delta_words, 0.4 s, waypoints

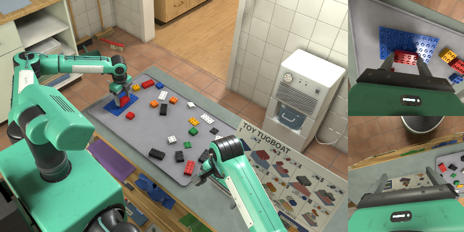R 144 902 541, 0 100 0, -69 0 72, 110. L -241 1117 1185, 0 100 0, 58 1 82, 63. Base. Camera 1158, 1 72 69, 100 -1 0

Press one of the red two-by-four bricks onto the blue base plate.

R right 0 tipaway 0 L down 5 ccw 1 close 13 B500500500
